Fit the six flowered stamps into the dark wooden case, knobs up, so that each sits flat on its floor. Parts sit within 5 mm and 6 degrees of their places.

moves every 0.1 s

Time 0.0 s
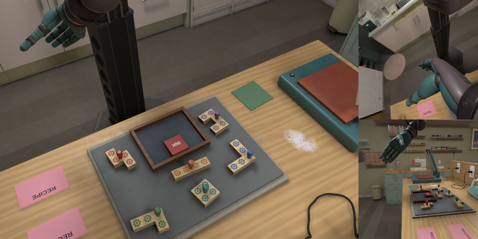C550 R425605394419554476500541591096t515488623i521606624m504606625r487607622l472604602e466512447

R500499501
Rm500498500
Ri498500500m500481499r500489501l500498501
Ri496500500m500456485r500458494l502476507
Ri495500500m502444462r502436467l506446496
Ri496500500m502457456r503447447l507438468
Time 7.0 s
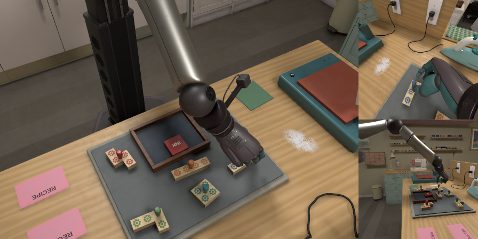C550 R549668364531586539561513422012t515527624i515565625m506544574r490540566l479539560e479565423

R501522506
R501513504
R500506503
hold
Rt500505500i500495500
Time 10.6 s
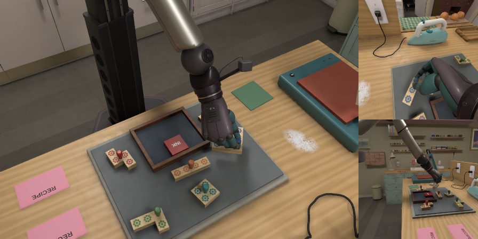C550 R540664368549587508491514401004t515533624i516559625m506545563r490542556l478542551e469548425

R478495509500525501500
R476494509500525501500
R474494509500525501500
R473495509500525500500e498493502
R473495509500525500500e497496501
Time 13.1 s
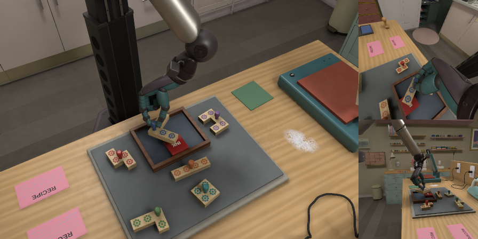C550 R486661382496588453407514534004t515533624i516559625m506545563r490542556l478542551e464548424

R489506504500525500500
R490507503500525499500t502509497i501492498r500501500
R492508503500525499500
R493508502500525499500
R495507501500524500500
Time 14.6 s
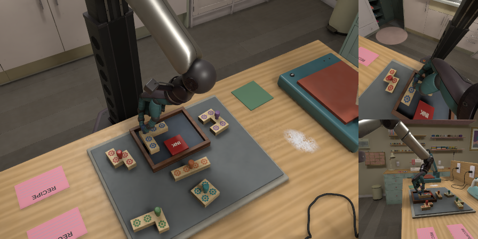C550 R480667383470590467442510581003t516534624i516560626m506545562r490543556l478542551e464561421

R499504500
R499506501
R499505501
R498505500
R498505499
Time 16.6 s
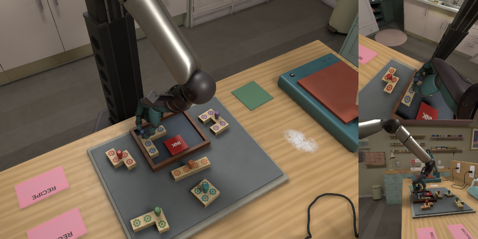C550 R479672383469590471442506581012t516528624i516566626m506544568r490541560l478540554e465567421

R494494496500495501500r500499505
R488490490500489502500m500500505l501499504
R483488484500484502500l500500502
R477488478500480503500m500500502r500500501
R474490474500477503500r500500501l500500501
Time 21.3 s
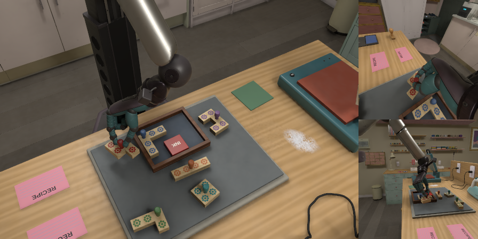C550 R466664369487589456404500529004t515533624i516558626m507545563r490542556l478542551e459551423

R518477515500475500500
R520479517500475500500
R523482518500475500500
R524486519500475500500
R525490519500475500500e503482509
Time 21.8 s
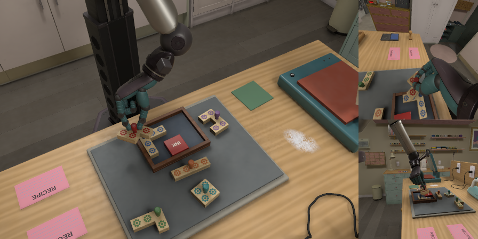C550 R475655375503589454400500492004t515533624i516558626m507545563r490543556l478542551e460538428

R525494519500475500500e503486507
R525498519500476500500e503490505
R525502519500476500500e505494503
R525507519500475500500e505499501
R524511518500475500500
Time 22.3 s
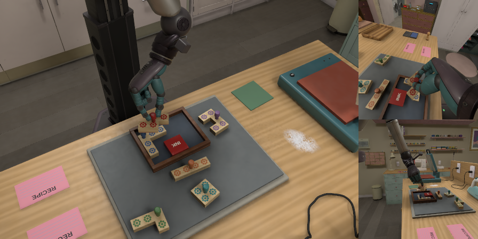C550 R487655383519589459410500457004t515533624i516558626m507545563r490543556l478542551e461533430

R521515516500475500500t502509498
R518518513500475500500
R514519510500476500500
R511519509500477500500
R507517507500482500500
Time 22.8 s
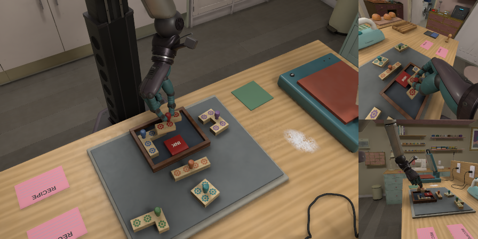C550 R495662388531589467428499430004t515532624i516558626m507545563r490543556l478542551e462538428

R504513505499487500500
R502508503500492500500
R501503502
hold
hold
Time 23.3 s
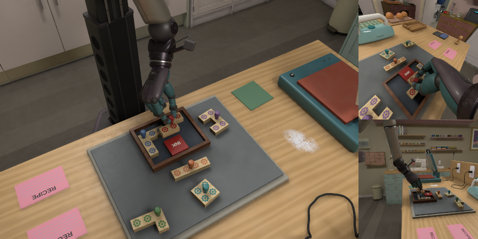C550 R496666390536589472440499420004t516532624i516558626m507545563r490543556l478542551e461540427

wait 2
R500500500500498499500
R500502500
R499504500500498500500
R499505500
R499506500
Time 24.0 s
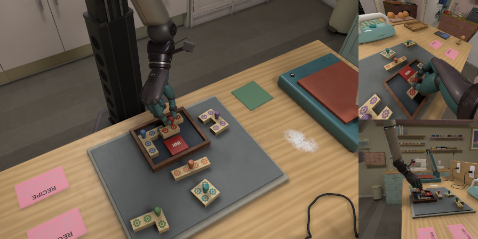C550 R497667390537589473442500419004t516532624i516558626m507545563r490543556l478542551e460542427

R500506501
R500506501
R499506500
R498506500
R498506500
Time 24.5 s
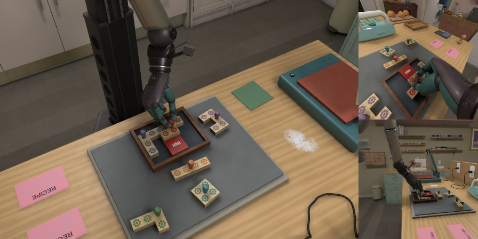C550 R496671389536589473442499419004t516532624i516558626m507545563r490543556l478542551e461544426

R498506500
R499505500
hold
Rt502510497i500491497
hold
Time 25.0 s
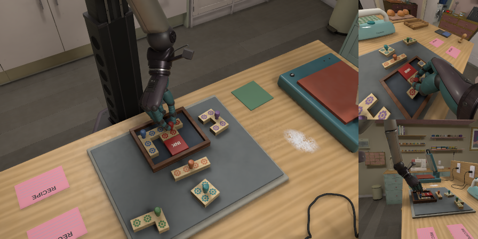C550 R496673389536589473442499419004t516532624i516558626m507545563r490543556l478542551e461546425

hold
Rt501505499i501495499
Rt500499500i501500500
Rt500497500i500502500
Rt500496500i500504500
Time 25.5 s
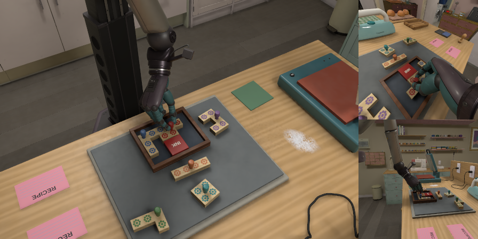C550 R496673389536589473442499419006t516531624i516559626m507545563r490543556l478542551e461546425

Rt500494500i499508500m500500502r500499502l500499501
Rt500496500i499507499m500500504r501497503l501497503
Rt499499500i499504499m500499504r500498506l501498505
Rm500499507r500499504
R500495500m499500504r500500503l500500503
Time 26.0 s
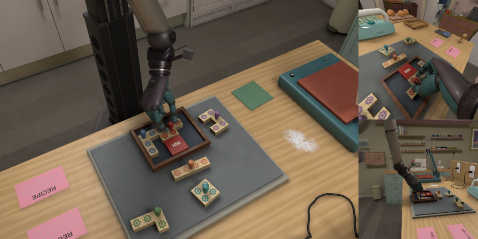C550 R496673389536589473442499419013t515527624i515566625m507544568r490540561l479539555e461546425

R499488500t500501500m499501504r500500502l500501503
R499481494m500500502r500500502e493484506
R497476485499499499500m500500502r500500502l500500502e491479508
R496478471m500500502r500500502e490482507
R495482456499498498500m500500502r500500502l500500501
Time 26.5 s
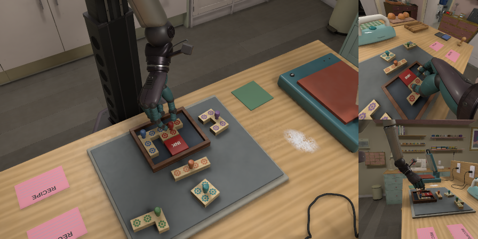C550 R496666385537589473442499418013t515527624i515567625m506544572r490540564l478540558e458540427

R493488444499498498500r500500502l501500501
R492493437499497498500
R491497434499497498500m500500501
R491502433498496498500
R491504433498496497500
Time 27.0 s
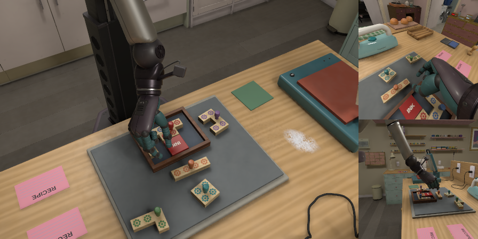C550 R493663358541587474446500416012t515528624i515567625m506544574r490540566l479540559e456542426

R491507434498496497500
R492508436
R493508442499498498500
R495507453
R496506467499499499500
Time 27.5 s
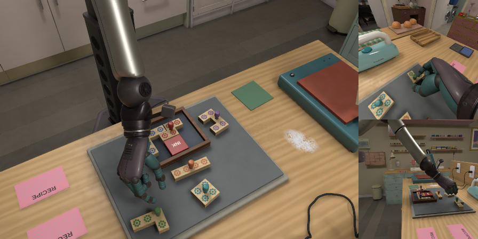C550 R490667332545586475450501414012t515528624i515567625m506544574r490540566l479540559e459555422

R498504481
R499501491
R499499498499500500500
hold
hold
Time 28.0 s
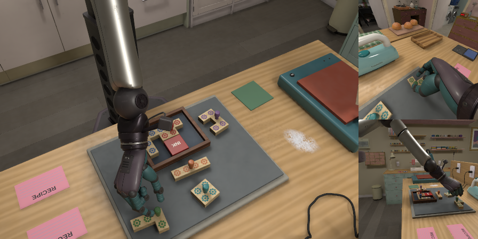C550 R489668327545585474450500413012t515528624i515567625m506544574r490540566l479540559e461559422

R500500501
hold
hold
R500504502
R500509502
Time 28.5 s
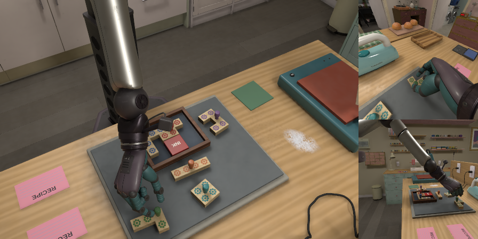C550 R489668326545585474450500413012t515528624i515567625m506544574r490540566l479540559e461560422

R500514502
R500515501
R500513501
R500510501
hold
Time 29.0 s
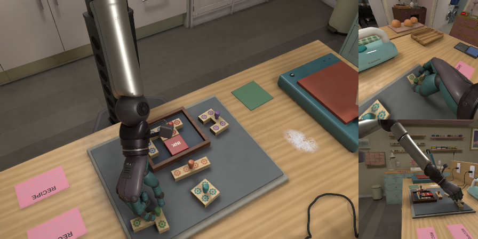C550 R489674326545585474450500413012t515528624i515567625m506544574r490540566l479540559e460565421

R500502502
hold
Rt500505500i500496500
hold
Rt500505500
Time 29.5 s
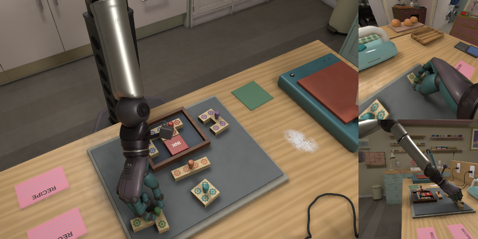C550 R489675327545585474450500413007t515531624i515564625m506544574r490540566l479540559e460566421

Rt500505500i500496500
Ri500496500
Rt500505500
Rt500502499i500498499
Rt501506498i501494498m500500498r500500498l500500499
Rt501509497i502491497m500500497r500500497l500500497
R500495501
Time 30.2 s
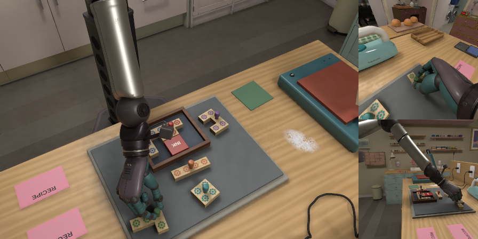C550 R489675327545585474450500413003t515535624i516561625m507544573r490540564l479540558e460566421

R500490501m500500497r500500497
R500483501m500500497r500500497l501501498
R500481502m500500497l501501498
R500484502m500500497r500500497l501501498
Rm500500497l500500498
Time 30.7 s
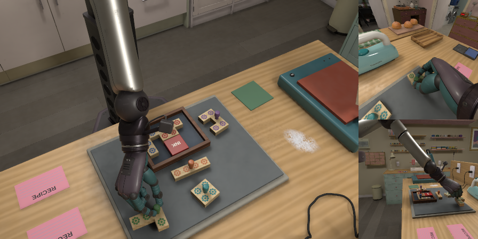C550 R489669327545585474450500413002t515535624i516561625m507544568r490540560l479541555e461561421

Rm500500497r500501497l500500498
hold
Rm500500497l500501498
hold
R500499502500502500500m500501498r499501499
R500498504500506500500
